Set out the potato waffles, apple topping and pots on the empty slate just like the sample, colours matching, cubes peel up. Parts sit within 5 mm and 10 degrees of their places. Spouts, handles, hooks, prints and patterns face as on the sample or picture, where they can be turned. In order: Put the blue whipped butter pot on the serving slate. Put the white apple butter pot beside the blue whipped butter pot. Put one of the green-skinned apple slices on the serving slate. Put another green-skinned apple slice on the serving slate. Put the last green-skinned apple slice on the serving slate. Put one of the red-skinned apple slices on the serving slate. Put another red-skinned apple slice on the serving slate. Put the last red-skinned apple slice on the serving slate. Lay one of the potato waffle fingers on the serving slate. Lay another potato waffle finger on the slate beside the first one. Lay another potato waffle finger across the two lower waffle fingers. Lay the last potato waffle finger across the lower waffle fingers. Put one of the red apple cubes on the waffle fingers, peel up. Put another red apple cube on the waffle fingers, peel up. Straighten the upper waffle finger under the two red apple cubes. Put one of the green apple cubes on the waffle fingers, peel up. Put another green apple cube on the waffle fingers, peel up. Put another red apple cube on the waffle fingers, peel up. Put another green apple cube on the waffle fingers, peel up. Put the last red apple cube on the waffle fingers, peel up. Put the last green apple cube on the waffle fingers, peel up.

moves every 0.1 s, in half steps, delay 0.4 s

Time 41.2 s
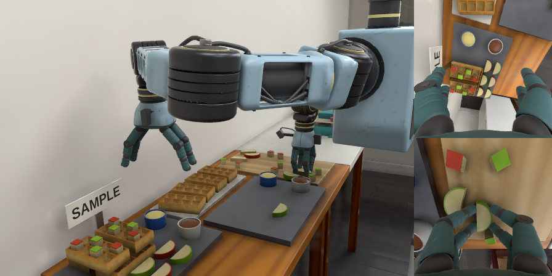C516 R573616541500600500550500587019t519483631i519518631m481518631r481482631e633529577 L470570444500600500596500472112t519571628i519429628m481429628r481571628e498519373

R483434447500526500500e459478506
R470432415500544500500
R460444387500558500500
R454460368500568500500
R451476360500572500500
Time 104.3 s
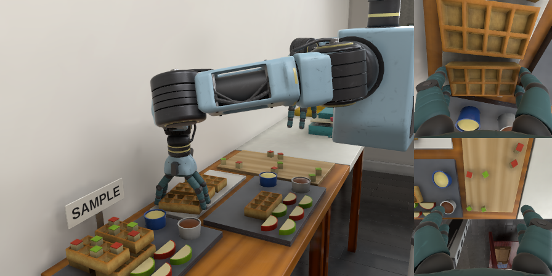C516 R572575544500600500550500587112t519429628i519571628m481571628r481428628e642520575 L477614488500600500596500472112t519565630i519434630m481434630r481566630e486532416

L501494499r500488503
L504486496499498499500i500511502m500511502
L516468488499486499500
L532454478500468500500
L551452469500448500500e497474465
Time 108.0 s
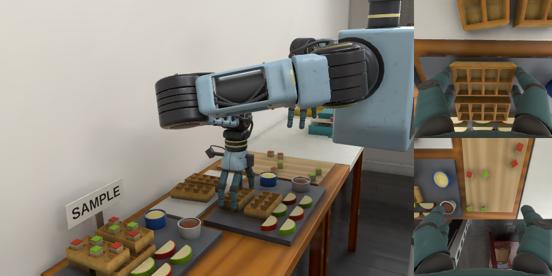C516 R572575544500600500550500587112t519429628i519571628m481571628r481428628e642520575 L515613490500600500550500587102t519560632i519441632m481441632r481559632e487534423

Lt500502500i500498500m500498500r500502500
Lt500505499i500496500m500496500r500504500
Lt500512496i500489496m500489496r500512496
Lt500510496i500489496m500489496
Lr500508496
Lt500503498m500496498
Li500498499
Lm500499499
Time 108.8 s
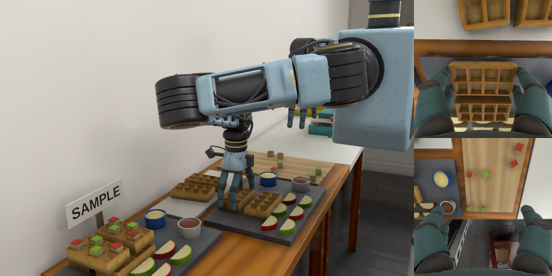C516 R572575544500600500550500587112t519429628i519571628m481571628r481428628e642520575 L515613489500600500550500587112t519565631i519436631m481436631r481564631e487534422

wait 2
L501494499
L499486501500504500500
L494470511500518500500
L486456524500532500500
L476454539501552499500e501468524
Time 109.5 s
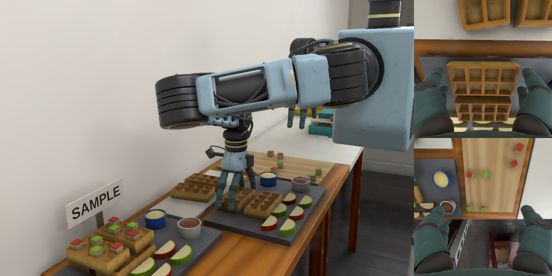C516 R572575544500600500550500587112t519429628i519571628m481571628r481428628e642520575 L515613489500600500550500587112t519573627i519427628m481427627r481572627e487534422

L469462548501564499500e504474534
L464472555500574500500
L464480558500576500500
L464488558501578501500
L465492560503578500500
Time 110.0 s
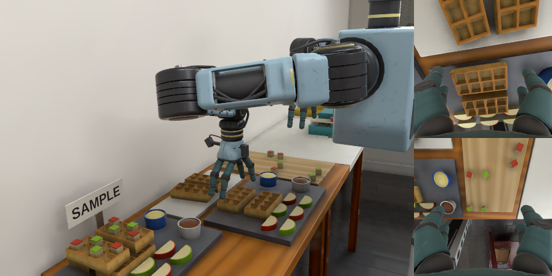C516 R572575544500600500550500587112t519429628i519571628m481571628r481428628e642520575 L512606494500600500568500574112t519573627i519427628m481427627r481572627e487531424

L465496557503580500500
L464500558503580500500
L465506557501578501500
L465508557501574501500
L469510551501568501500
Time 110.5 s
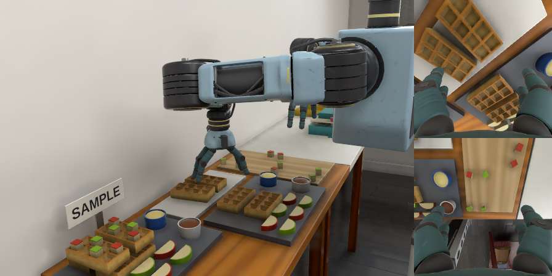C516 R572575544500600500550500587112t519429628i519571628m481571628r481428628e642520575 L504602507500600500597500525112t519573627i519427628m481427627r481572627e489529433

L473512544503560500500
L481514532503548500500
L485514522501534501500
L490512512501520501500
L494508505501510501500
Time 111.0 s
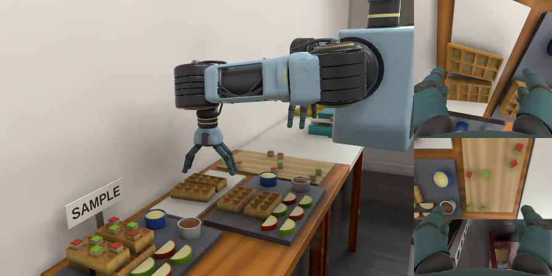C516 R572575545500600500550500587112t519429628i519571628m481571628r481428628e642520575 L496604520500600500596499471112t519573627i519427628m481427627r481572627e493531444

hold
hold
L502500496
hold
hold
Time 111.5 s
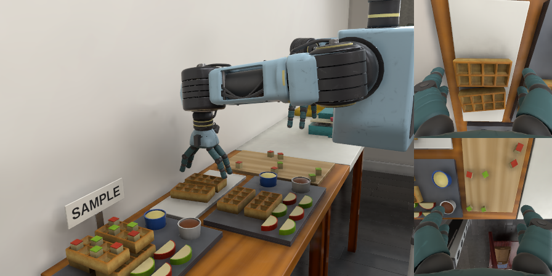C516 R572575544500600500550500587112t519429628i519571628m481571628r481428628e642520575 L493607524500600500588500452112t519573627i519427628m481427627r481572627e496533449

hold
L500508497t500499501i500505502m500502501r500498501
L499518496t500495502i500510504m500508503r500492503
L499528496t500499501i500504502m500502501r500498501
L500530494t500496502i500506503m500506503r500494503
L502526496500500500500t500501500i500496498m500498499r500503499
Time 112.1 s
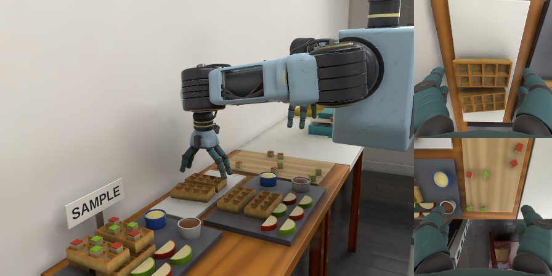C516 R572575544500600500550500587112t519429628i519571628m481571628r481428628e642520575 L493607524500600500588500452112t519573627i519427628m481427627r481572627e496533449

L500520497m500498499
L500512497i500495498
hold
Lm500499500
hold
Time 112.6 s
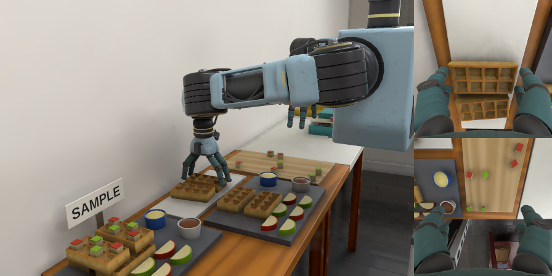C516 R572575544500600500550500587112t519429628i519571628m481571628r481428628e642520575 L493613524500600500588500452112t519570629i519433630m481432629r481568629e497536450

hold
Lt500487503i500514503m500510503r500489503
Lm500511503
Lt500491501i500511501r500491502
Lt500496501i500505502m500506502r500495502
Lt500493503i500511504m500511504r500490503
Lt500493503i500512505m500512504r500489504
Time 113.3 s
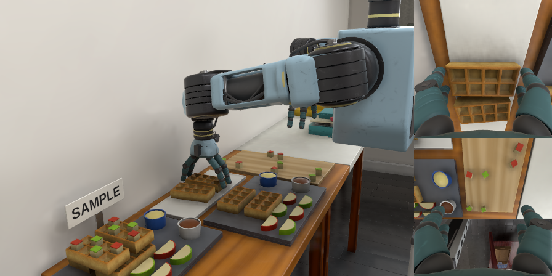C516 R572575544500600500550500587112t519429628i519571628m481571628r481428628e642520575 L493614524500600500588500452112t519568630i519431629m481431629r481569629e498537450

L502496496r500490503
L502492496m500510503
L503476492t500494502
L508454482
L518436461
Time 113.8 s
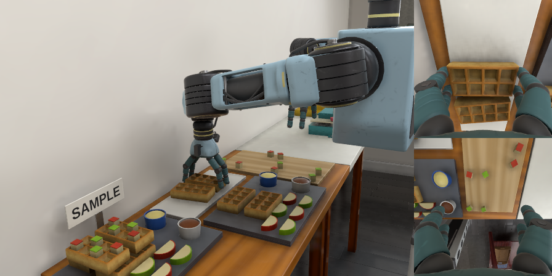C516 R572575544500600500550500587112t519429628i519571628m481571628r481428628e642520575 L493614524500600500588500452110t519563631i519437631m481437631r481563631e498537450

L532428437500502500500
L543432414
L552444397
L556460387
L558474383499502499500
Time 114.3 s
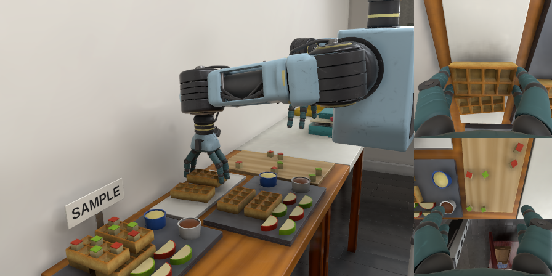C516 R572575545500600500550500587112t519429628i519571628m481571628r481428628e642520575 L495608521500600500588500452105t519561632i519439632m481439632r481561632e495533447

L559486382e480480414
L559496385
L555506392
L550516404497502497500
L538524423
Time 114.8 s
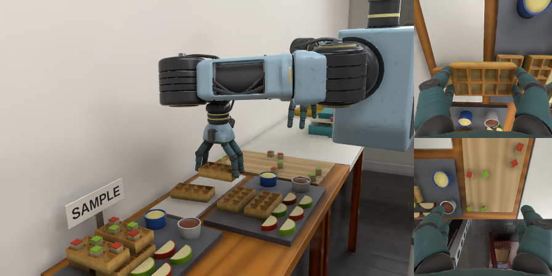C516 R572575544500600500550500587112t519429628i519571628m481571628r481428628e642520574 L505597501499600501587501451104t519560632i519440633m481440632r481560632e487526428

L529528446
L517526468t500495501i500505501m500505501
L509518483
hold
hold
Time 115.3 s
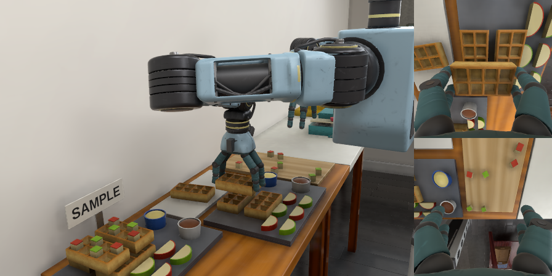C516 R572575544500600500550500587112t519429628i519571628m481571628r481428628e642520575 L516598480500600501586501449103t519560632i519441633m481441632r481560632e485525412

hold
L504506499499500501500
L506512500499498501500
L504518502
L503518500
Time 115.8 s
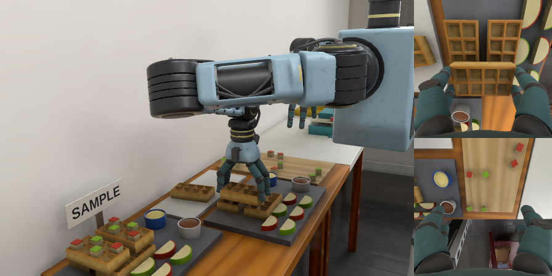C516 R572575544500600500550500587112t519429628i519571628m481571628r481428628e642520575 L518602476500600500586500449102t519559632i519440632m481441632r481559632e485526410

L501516499
L501512499
hold
hold
L500500497
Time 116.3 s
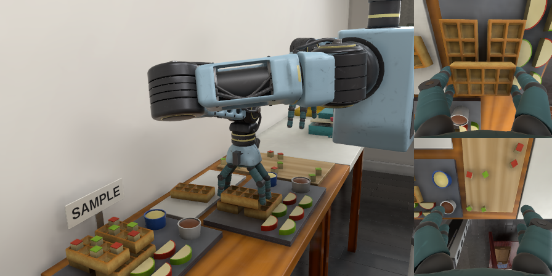C516 R572575544500600500550500587112t519429628i519571628m481571628r481428628e642520575 L519605476500600499587500450102t519558632i519441632m481441632r481559632e485528411

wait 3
Lt500498501i500503501m500502501r500497501
L501500499t500501500i500499500m500499500r500501500
Lt500502500i500498500m500498500r500502500
Lt500504500i500496499m500496500r500504500
Lt500511496i500489495m500489496r500511496
Lt500511496i500489495r500511496
Lt500508496i500492496
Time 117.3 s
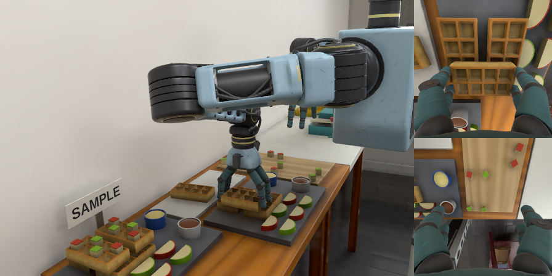C516 R572575544500600500550500587112t519429628i519571628m481571628r481428628e642520575 L519607476500600499587500450104t519560632i519439632m481439632r481560632e485529411

Lm500496498r500505498
hold
Lr500501499
Lm500499499
hold
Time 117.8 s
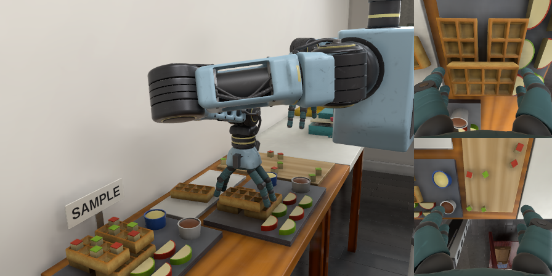C516 R572575544500600500550500587112t519429628i519571628m481571628r481428628e642520575 L519607476500600499587500450112t519572628i519428627m481429628r481571628e485529412

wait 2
L501494499
L500484500
L491464505
L478448518501498501500
L453446541500494500500
L430458560500490500500
L414478575500488500500
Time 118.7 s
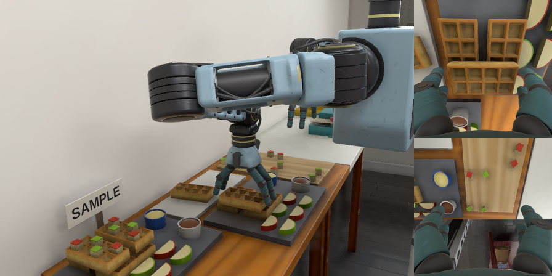C516 R572575544500600500550500587112t519429628i519571628m481571628r481428628e642520575 L519605476500600499587500450112t519572627i519428627m481427627r481572627e485528411

L407498582501488501500
L407516582503490500500
L410528579503490500500e509514565
L420534569501490501500
L431536558503492503500
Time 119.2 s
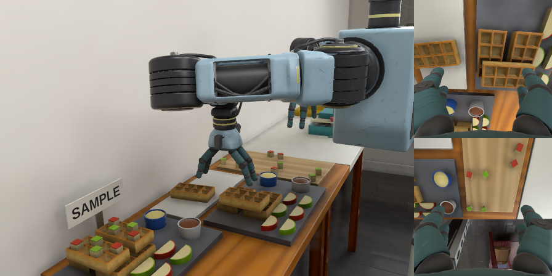C516 R572575544500600500550500587112t519429628i519571628m481571628r481428628e642520575 L506597487500600499589500455112t519572627i519428627m481427627r481572627e485525415

L449534545503494503500
L465530530503496503500
L481522515
L491514505
L497506500
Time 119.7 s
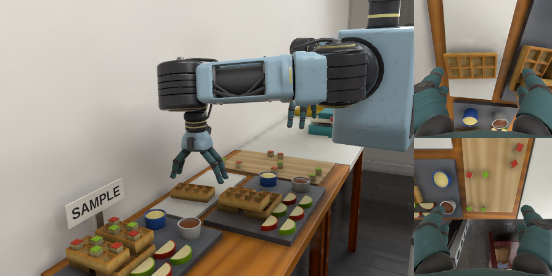C516 R572575544500600500550500587112t519429628i519571628m481571628r481428628e642520575 L488603503501600499592499462112t519572627i519428627m481427627r481572627e487528428

hold
hold
hold
L500510497t500498501i500502501m500503502r500497502
L500520497t500495502i500507503m500508503r500492503
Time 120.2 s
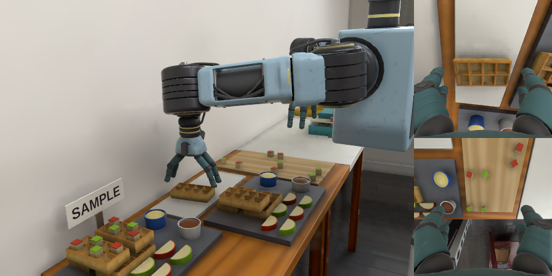C516 R572575544500600500550500587112t519429628i519571628m481571628r481428628e642520575 L484607506500600500593500463112t519572627i519428627m481427627r481572627e488530432

L500530497t500499501i500501501m500502501r500498501
L500534497t500496502i500506503m500506503r500494503
L501530499t500502499i500498499m500498499r500503499
L501522499t500501499i500498499
Lt500502499i500497499
hold
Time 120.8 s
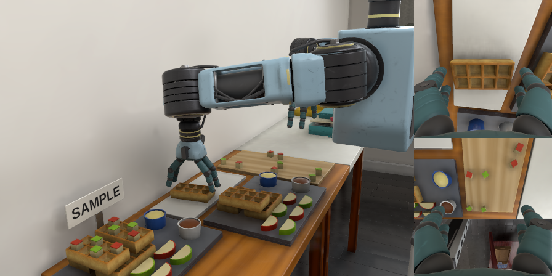C516 R572575544500600500550500587112t519429628i519571628m481571628r481428628e642520575 L484610506500600500593500463112t519570629i519431629m481431629r481568629e489532432

Lm500499500
L500500497
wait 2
Lt500489503i500512503m500511503r500488503
Lm500512503
Lt500491502i500510502m500510502r500490502
Lt500496502i500506503m500506503r500495502
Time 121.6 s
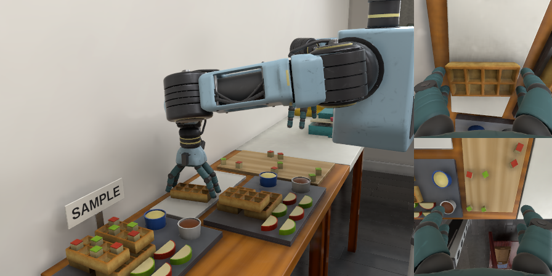C516 R572575544500600500550500587112t519429628i519571628m481571628r481428628e642520575 L484614506500600500593500463112t519571628i519429628m481429628r481570629e489534433

Lt500493503i500512504m500512504r500490504
Lt500493503r500490504
L501496499
L501492499m500509503
L511478500
L528458504
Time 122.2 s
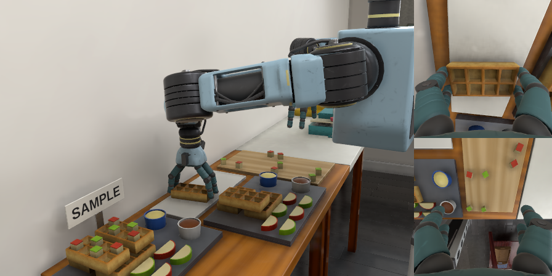C516 R572575544500600500550500587112t519429628i519571628m481571628r481428628e642520575 L484614506500600500593500463110t519563631i519436631m481436631r481563631e489534433

L556446508500504500500
L587442509500508500500
L609448502500510500500
L622458490499510499500
L625470473499510499500
L622482455499512499500
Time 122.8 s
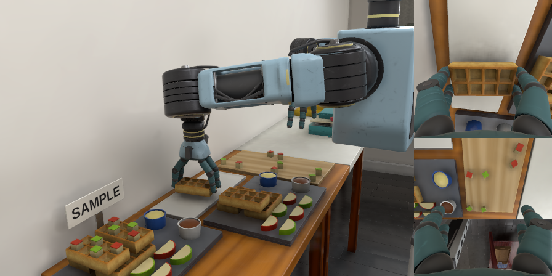C516 R572575544500600500550500587112t519429628i519571628m481571628r481428628e642520575 L488609507499600500593501462106t519561632i519439632m481439632r481561632e489531433

L608492443500512497500
L591500437500510497500e495492486
L571506442500508497500e495494486
L551510452e497500491
Re500496500 L531512466499504499500e500508494
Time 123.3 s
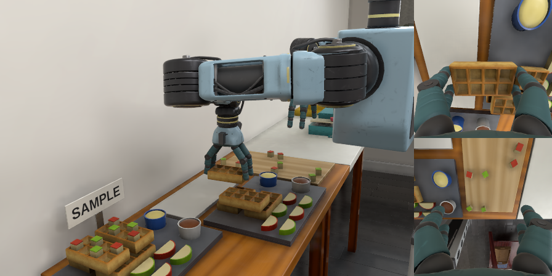C516 R572575545500600500550500587112t519429628i519571628m481571628r481428628e642520575 L513600505499600500589501455104t519560632i519440632m481440632r481560632e489527434

L516508479
L509506489
hold
hold
hold
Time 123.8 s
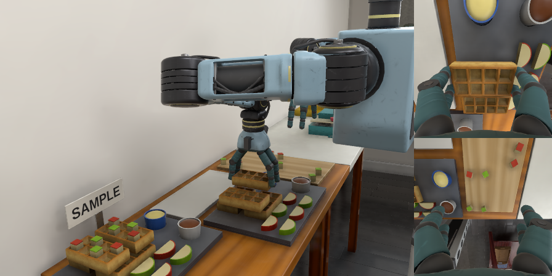C516 R572575544500600500550500587112t519429628i519571628m481571628r481428628e642520575 L528601494500600501587501450103t519560632i519440632m481440632r481560632e488527432

L500504497
L500510497
L500516497
L500518497
L500516497
L501512499
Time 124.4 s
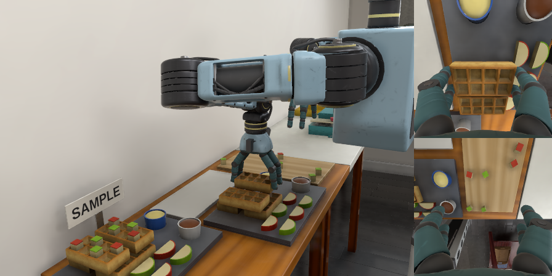C516 R572575544500600500550500587112t519429628i519571628m481571628r481428628e642519574 L529602493500600500586500450103t519560632i519441632m481440633r481560633e488527431

hold
hold
hold
hold
Lt500498501i500503501m500502501r500497501
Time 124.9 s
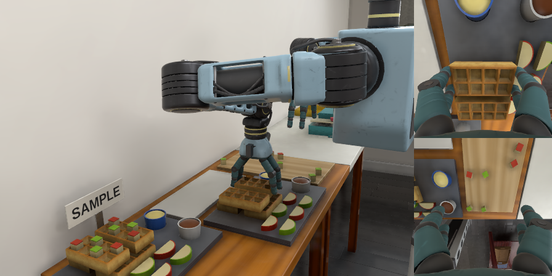C516 R572575544500600500550500587112t519429628i519571628m481571628r481428628e642519574 L529606493500600500586500450103t519560632i519441632m481440633r481560633e488529432

Lt500499500i500499500m500499500r500499500
Lt500502500i500498500m500498500r500502500
Lt500505499i500496500m500496499r500505499
Lt500511496i500490496m500490496r500511496
Lt500510496i500490496m500490496r500510496
L500500497r500507496
Lt500503498i500496498m500496498r500504498
hold
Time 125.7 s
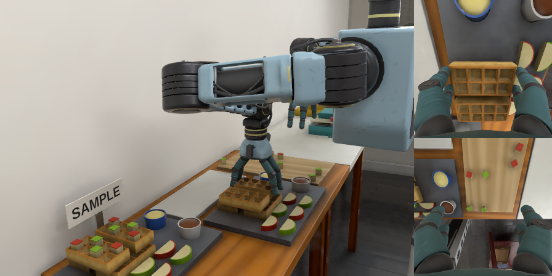C516 R572575544500600500550500587112t519429628i519571628m481571628r481428628e642519574 L529606493500600500586500450111t519564632i519437632m481437632r481563632e488529432

Lm500499499r500501499
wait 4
R500502500499502499500t500511503i500489503m500489503r500514503 L499494496
R498506507497508497500 L496488493
R494516520496520493500r500510502 L484474480
R487528536493532490500t500514501i500486501m500486501r500514501 L467462465
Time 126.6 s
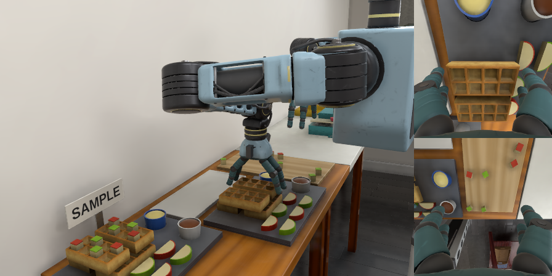C516 R572575544500600500550500587112t519429628i519571628m481571628r481428628e642519574 L529606493500600500586500450112t519572627i519428628m481427628r481572627e488529432

R481544553489548485500t500513500i500487500m500487500r500513500 L448452444
R477554566485558484500t500512500i500488500m500488500r500512500 L435448427
R476562571482566484500t500511500i500488500m500489500r500511500 L427448413
R478564576479568484500t500512500i500488500m500488500r500512500 L427450404
R479566577479568487500t500512500i500488500m500488500r500512500 L430452401
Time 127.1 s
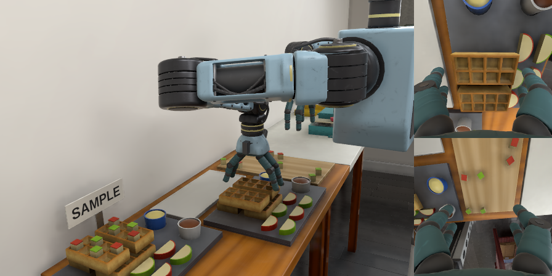C516 R571578549505600496561500579095t519445631i519556631m481556631r481445631e641520575 L525602490500600501586500450112t519572627i519428628m481427628r481572627e487527428

R479566577479566489500t500512500i500488500m500488500r500512500 L433454399
R481564570480560494500t500512500i500488500m500488500r500512500 L436456396
R484560562483552497500t500512500i500488500m500488500r500512500e472516505 L437458392
R488550546487542498500t500505500i500488500m500488500r500511500e476514503 L443460389
R492540532492530500500t500505500i500495500m500495500r500505500e483510502 L447460385496500501500
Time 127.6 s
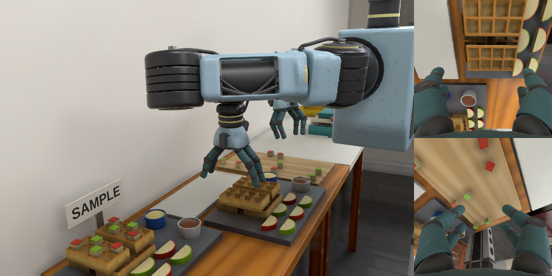C516 R566592564511597477591500542059t519464631i519539631m481539631r481462631e635523576 L510591471500600501586500450112t519572627i519428628m481427628r481572627e486522402

R497526517494518500500t500503500i500495500m500494500r500505500e487508501 L452462384
R498514507t500504499i500496499m500496499r500505499 L456462382
Rt500502500i500497500m500497500r500502500 L462464383
L466466384
R501500499501500501500 L474470393e587530438
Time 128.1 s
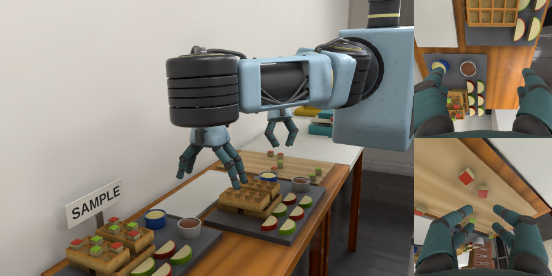C516 R562603575504593463599499510032t519476631i519524631m481525631r481476631e630526577 L497582448500600501586500450112t519572627i519428628m481427628r481572627e498521373

L479474404e574532456
L486480426e555526471
L491486446e539516480
L494490464e522506491
L498494480
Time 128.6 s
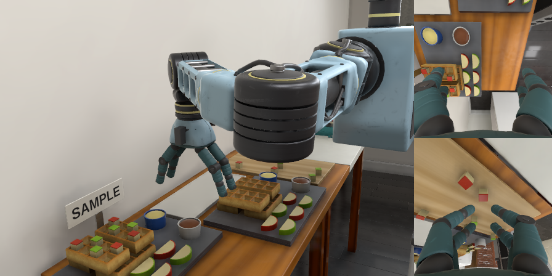C516 R562605576503593462600500508026t519479631i519521631m481521631r481479631e629527577 L489575424500600501586501450112t519572627i519428628m481427628r481572627e518526354

hold
L502498496500500500500
hold
hold
hold
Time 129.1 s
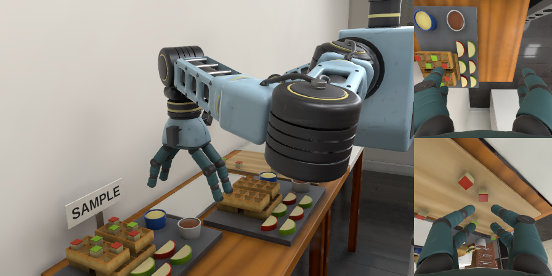C516 R562605576503593463600500508026t519479631i519521631m481521631r481479631e629527577 L488572414500600500586500450112t519572627i519428628m481427628r481572627e527530350

R503510500
R503520503500502500500
R503528503
R501530501
R501528499
R501520499
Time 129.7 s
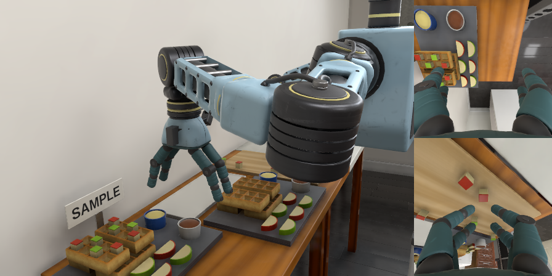C516 R562605576503593463600500508026t519479631i519521631m481521631r481479631e629527577 L488572414500600500586500450112t519572627i519428628m481427628r481572627e527530350

R501512499
hold
hold
hold
Rt500505500i500495500m500495500r500505500
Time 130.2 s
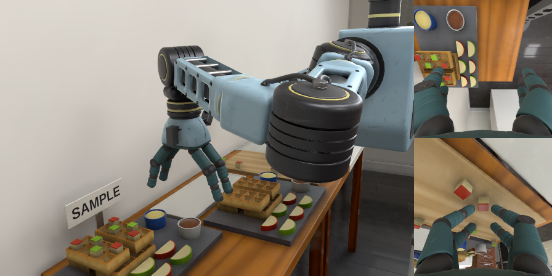C516 R562611576503593462600500507026t519479631i519521631m481521631r481479631e628529577 L488572414500600500586500450112t519572627i519428628m481427628r481572627e527530350

hold
Rt500505500i500495500m500495500r500505500
Rt500502499i500497499m500497499r500503499
Rt500505498i500492497m500492497r500508497
Rt500506498i500491497m500492497r500508497
hold
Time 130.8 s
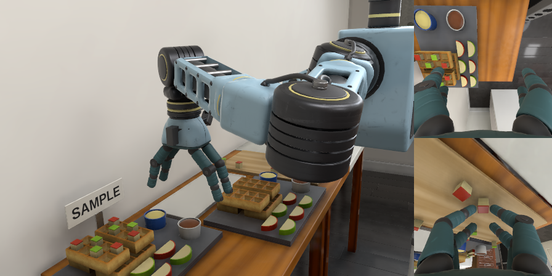C516 R562612576503593462600500507019t519483631i519518631m481518631r481482631e627529577 L488572414500600500586500450112t519572627i519428628m481427628r481572627e527530350

R501494499i500493498
R499486493500502500500
R488472476500504500500
R478460453500508500500
R460454425500512500500 L501500499
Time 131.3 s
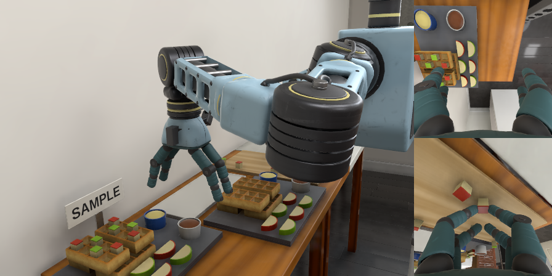C516 R562612576503593462600500507014t519485631i519515631m481509628r481491628e627529577 L488572414500600500586500450112t519572627i519428628m481427628r481572627e527530350

R447454402500516500500
R439460388500520500500e470484503
R435466380499520501500e456484503
R435472377499522501500
R435476377499522501500
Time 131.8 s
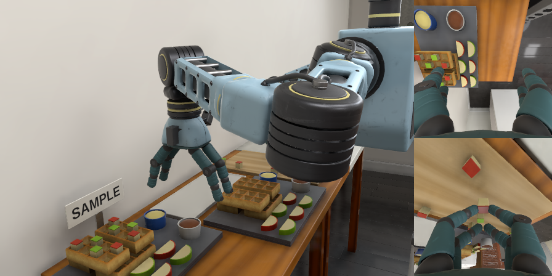C516 R557605567501593463600500502014t519486631i519516631m481509628r481491628e628528577 L488572414500600500586500450112t519572627i519428628m481427628r481572627e527530350

R435480377499522501500
R434482376499520501500
R434484376499520501500
R434486376499522501500e403490478
R432486377499522501500
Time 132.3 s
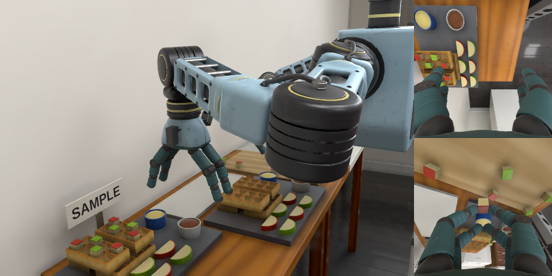C516 R543599542495593464599500486014t519486631i519516631m481509628r481491628e619525578 L487572414500600500586500450112t519572627i519428628m481427628r481572627e527530350

R434488376499522501500
R432490375499522501500
R432492375499522501500
R432496377499520501500
R436498382500520503500
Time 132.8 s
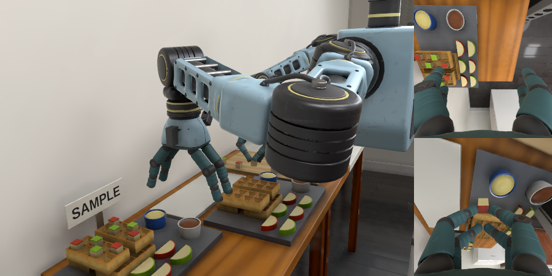C516 R528595515490593465596500471014t519486631i519516631m481509628r481491628e599523574 L487572414500600500586500450112t519572627i519428628m481427628r481572627e527530350

R443500392500518503500e416500425
R450502405498518504500e430498428
R460504428498514504500
R471506448499510501500
R483506470
